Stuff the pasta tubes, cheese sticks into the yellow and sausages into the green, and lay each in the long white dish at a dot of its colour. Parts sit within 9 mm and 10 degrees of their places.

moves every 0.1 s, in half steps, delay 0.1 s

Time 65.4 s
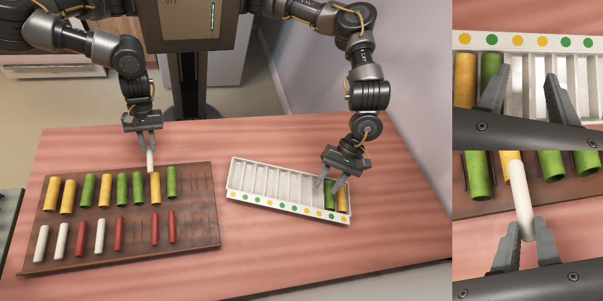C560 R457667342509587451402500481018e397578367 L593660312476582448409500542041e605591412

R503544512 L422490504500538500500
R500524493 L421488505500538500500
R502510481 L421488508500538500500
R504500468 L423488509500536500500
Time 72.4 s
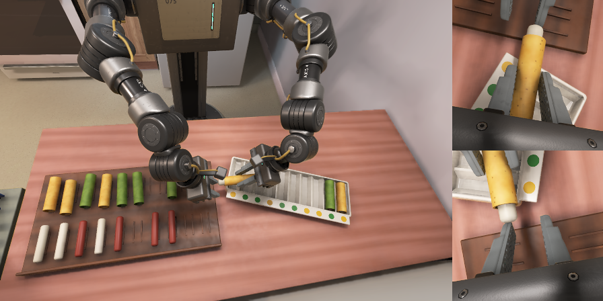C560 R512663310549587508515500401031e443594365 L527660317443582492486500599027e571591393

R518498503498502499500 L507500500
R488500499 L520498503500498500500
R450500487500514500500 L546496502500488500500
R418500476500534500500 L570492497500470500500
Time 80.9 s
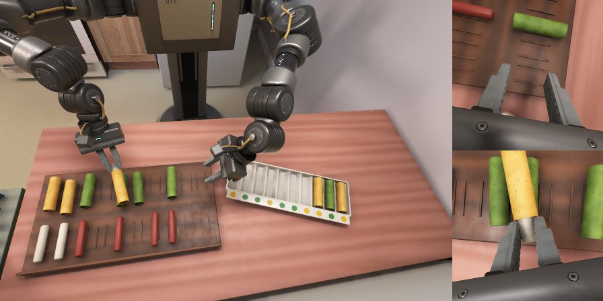C560 R438662322522587455411500454017e367589376 L502652318443582494490500600041e556586390

R584494491498432499500e536500479 L489498502
R586494492498430499500
R584494491498432499500
R580496493500432500500
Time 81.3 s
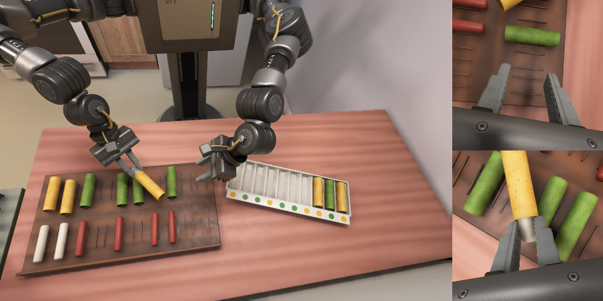C560 R454661320539587469439500421017e374589372 L498651318443582497496500600041e552587390

R578494493500432500500
R575494494500434500500
R572494494498440499500
R555496497498454499500
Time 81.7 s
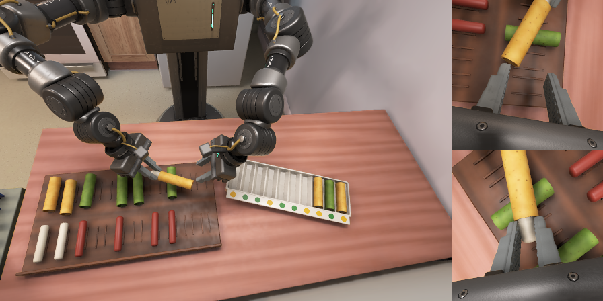C560 R468660319549587490480500402017e387589366 L498651318443582497496500600041e552587390

R535498497500468500500
R516498499500484500500
hold
hold
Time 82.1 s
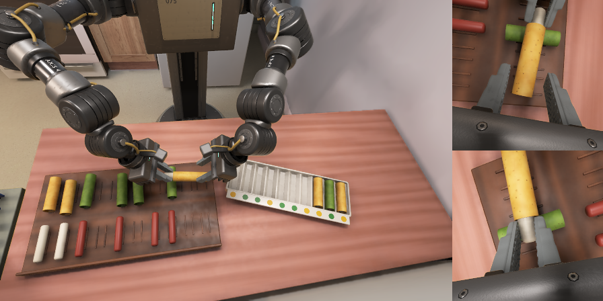C560 R477660318550587502504500400017e399588363 L498651318443582497496500600041e552587390

hold
hold
R500500500 L494508501
L484516501
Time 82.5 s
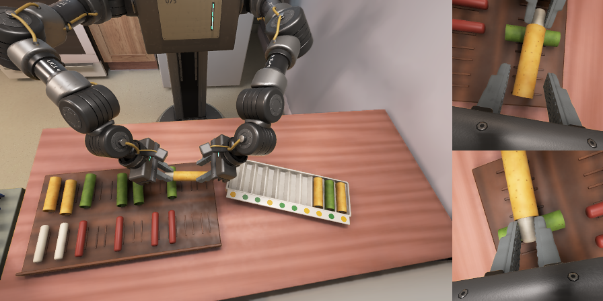C560 R477659318550587501504500400017e399588363 L498651318443582497496500600041e552587390

L472530501502502501500
L464538498
L466538499
L476528499
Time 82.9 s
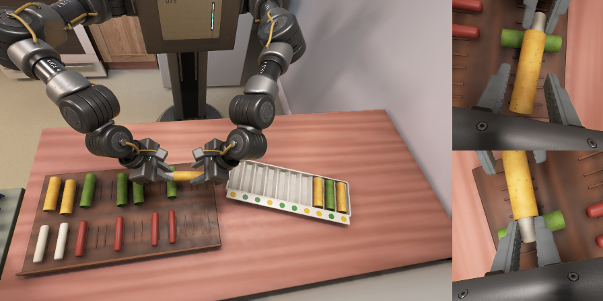C560 R477660318550587501504500400017e399588363 L492657318443582498497499600041e549591388

L487514500
L496506499498500499483
L500502500
R500500500 L500502500500500500500
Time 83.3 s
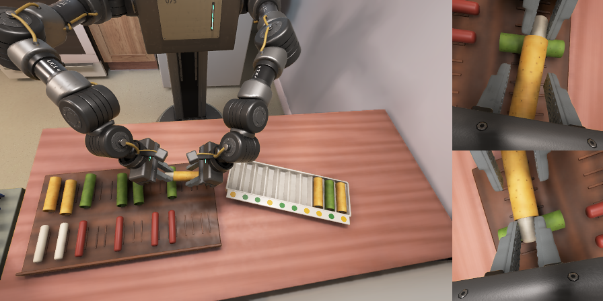C560 R477659318550587501504500400017e399588363 L490660318443582498497500600037e546594388

hold
R500500500500500500513
hold
hold
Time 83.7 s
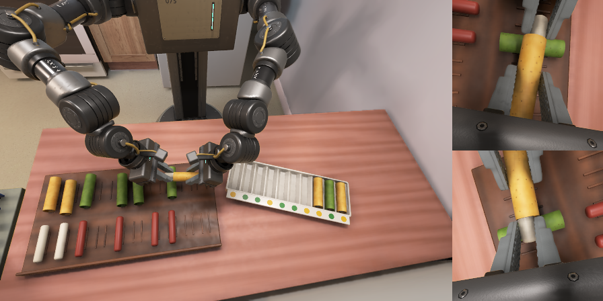C560 R477660318550587501504500400022e399588363 L490660318443582498497500600027e546594388

hold
R497500500
R487506500
R476512499
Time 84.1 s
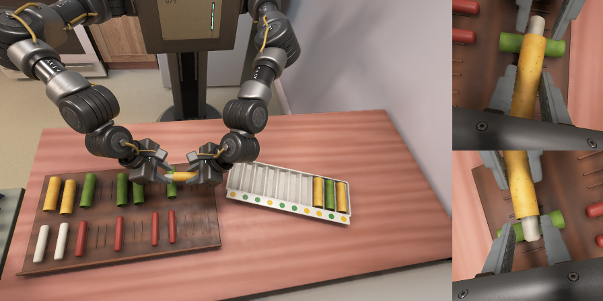C560 R476660318550587501504500400030e398588363 L490660318443582498496500600027e546594388

R461518498
R458516496
R467510487
R483504480
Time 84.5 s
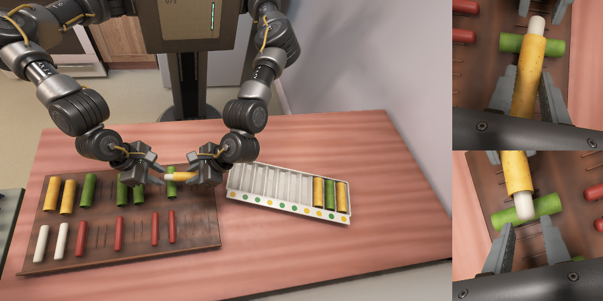C560 R470663317550587501503500400030e394589364 L490660318443582498496500600027e546594388

R499500474
R511500478
R521498488
R528498496500500500500
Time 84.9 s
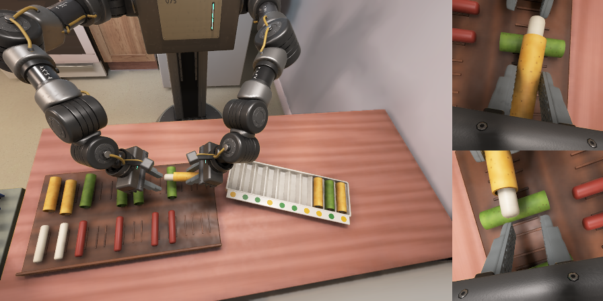C560 R470663313550587502504500400030e396590363 L490660318443582498496500600027e546594388

R532496501
R533496503
R532498501
R527498500 L503500502
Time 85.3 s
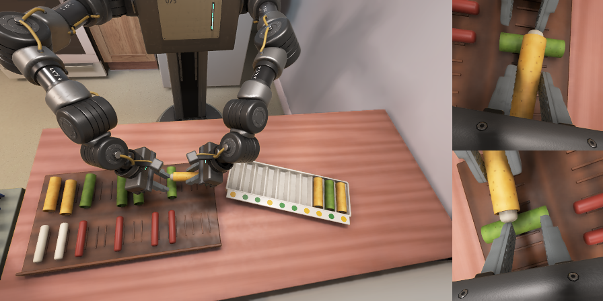C560 R475662313550587502504500400030e401590362 L490660318443582498496500600027e546594388

R506500499 L514500501
R482498497500504500500 L534498501500496500500
R478500489500522500500 L567494498500480500500
R490500477500542500500 L596492495500464500500
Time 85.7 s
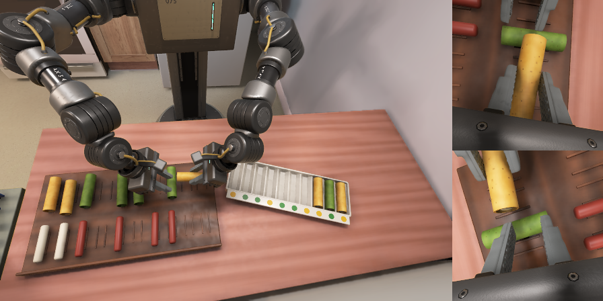C560 R476662312550587501502500400030e402590362 L494660318443582497495500600027e548593388

R506502472500556500500 L623488493500452500500
R511500468500562500500 L636488492500446500500
R510500467500564500500 L640488490500442500500
R508500466500564500500 L639488492500442500500
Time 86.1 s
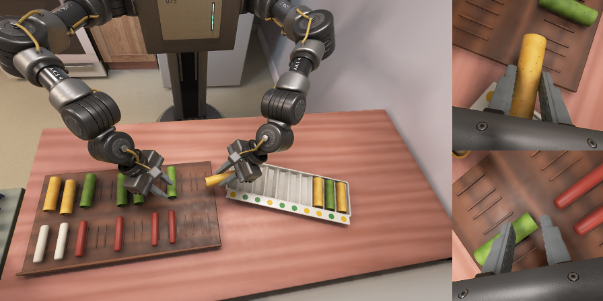C560 R476663307547587484467500406030e399592362 L517659317447582479464500593027e570589393

R508502466500564500500 L640488490500442500500
R507502468500564500500e534498495 L642488492500442500500
R509502469498564499500 L643490493500442500500
R507500468497566500500 L643490493500442500500
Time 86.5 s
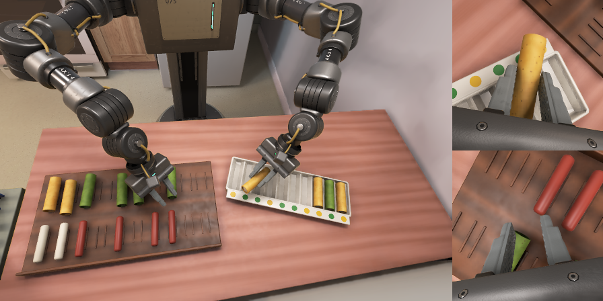C560 R477663301536587466431500427030e403593362 L543656315458582461432500573027e589587402

R506502469500566500500 L642488494500442500500
R504500471500564500500 L640488493500444500500
R503502472500562500500 L636490495501446498500
R504502475499556502500 L624492496501450498500e525492524
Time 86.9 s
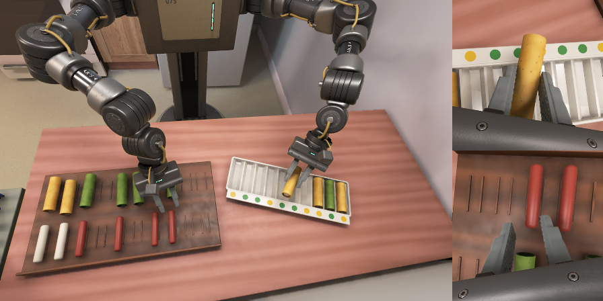C560 R478663295519587454407501462030e413593361 L570654314475582448410499543027e601587410

R503512482499540502500 L592494497501462498500
R502520491500524500500 L561494499500474500500
R498520496 L530496500500486500500
hold
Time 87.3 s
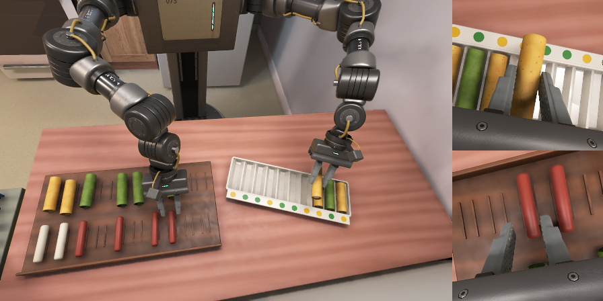C560 R479666292508587451401500485030e425595361 L587654313487582444402499521027e605586413

L500498500
hold
hold
hold
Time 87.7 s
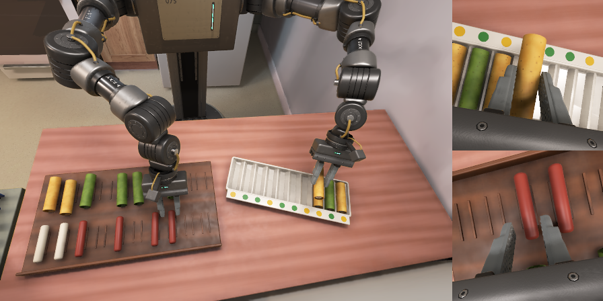C560 R479667292507587451401500486030e425596361 L587653313488582444402499520027e605586413

R500508500 L499510502
R499516502 L499524504498500499500
R499522502 L501550508
R500522500 L503570510
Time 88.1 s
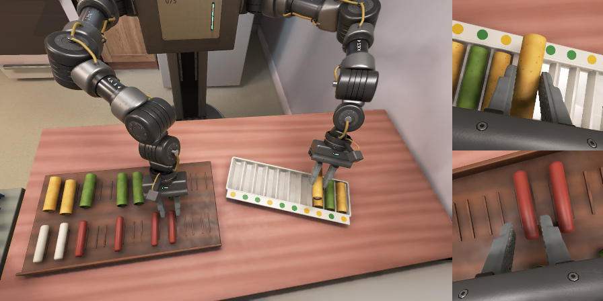C560 R479668292507587451401500486030e425597360 L587656314489582444402500520027e606587413

R500522500 L503580510
R500522500 L501572506
R499520502 L500556503
R499520502 L499538502
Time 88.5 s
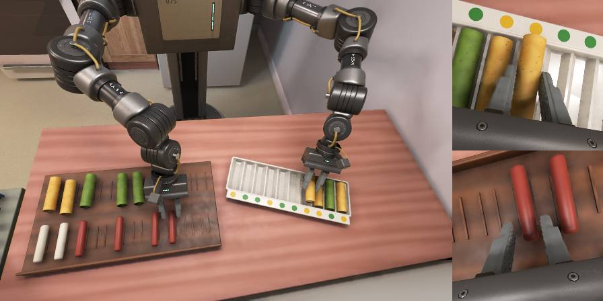C560 R479673292507587451401500486030e425599360 L587670315489582444402500520027e608595413

R499514502 L500522500
R500510500500500500484 L500510500500500500510
L499504502500500500505
L499500502
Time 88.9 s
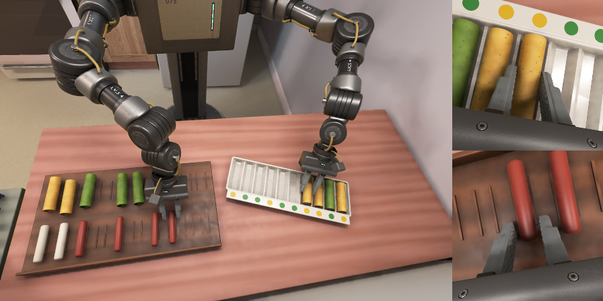C560 R479675292507587451401500486021e425601360 L587674315489582444402500520027e608598413

hold
hold
hold
R500496500
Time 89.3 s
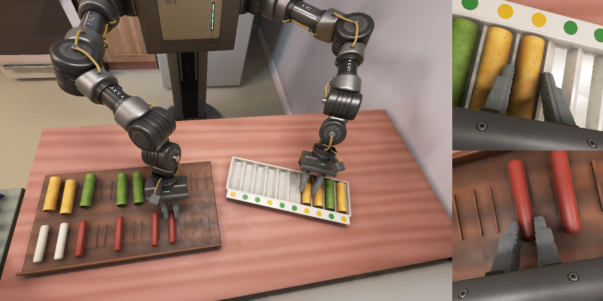C560 R479675292507587451401500486017e425601360 L587674315489582443402500520032e608599413

R500486500
R500470503 L500498500
R500452520 L500488500
R500442543 L500476500
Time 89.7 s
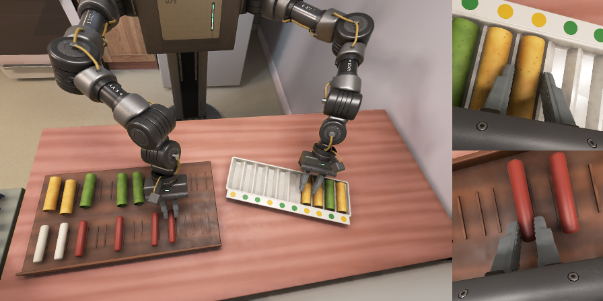C560 R479672292507587451401500486017e425600360 L587674315489582444402500520032e608598413

R501454581 L500454500
R501478611e465458506 L499440502
R500496630e473450510 L500442500
R500502633e489438514 L499458502
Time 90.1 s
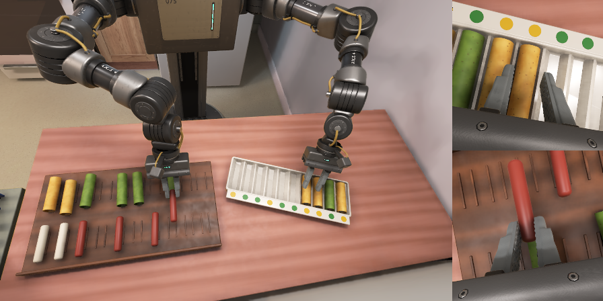C560 R479665308508586450401500485017e419593361 L587666315489582443402500520032e608595414

R499502627e507432518 L502478501
R500504616e517442518
R499502587502500501500e521452516
R500504560e519464514
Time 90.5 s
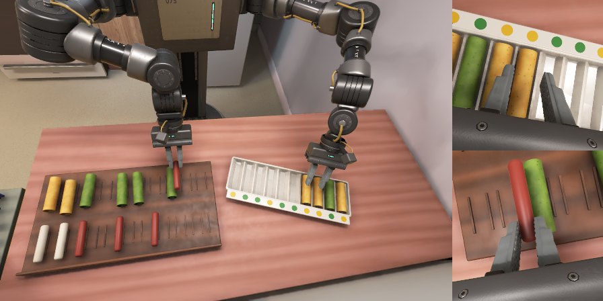C560 R479665330508586450401501485017e418581364 L588662315489582443402500520032e608591414

R498502529e514474511
R499502512
hold
hold
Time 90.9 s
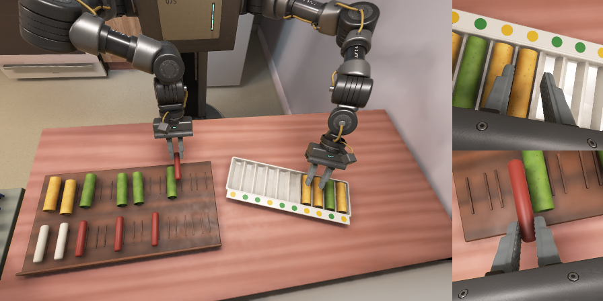C560 R479665336508586450401500485017e421576366 L587662315489582443402500520032e608592414

R494500511 L489498502500508500509
R487500528 L476496502500516500500
R473500552 L462492501500526500500
R463504569e497472510 L452490501500532500500
